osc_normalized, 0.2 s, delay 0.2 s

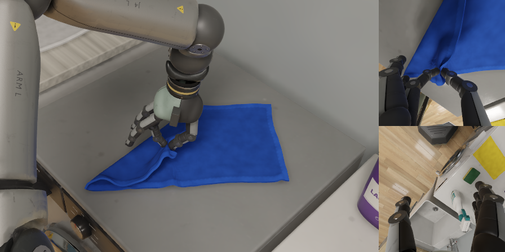R 552 21 1183, 0 0 -100, 0 100 0, 126, tips 0 -75 145, 23 74 147, 0 74 147, -23 74 147. L 242 676 932, -13 2 -99, 98 -15 -13, 1, tips 0 7 146, 23 -77 145, 0 -12 148, -23 -77 145. Camera 258 -8 1656, 2 71 -70, 100 2 5

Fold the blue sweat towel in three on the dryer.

[-0.002, -0.002, 0.001, 0.000, 0.000, 0.000, -1.00, 0.000, 0.000, 0.000, 0.000, 0.000, 0.000, 0.000, 0.000, 0.000, 0.000, 0.000, 0.000, -0.189, 0.150, 0.083, -0.001, 0.004, -0.080, 1.00, 0.000, 0.000, 0.000, 0.000, 0.000, 0.000, 0.000, 0.000, 0.000, 0.000, 0.000, 0.000]
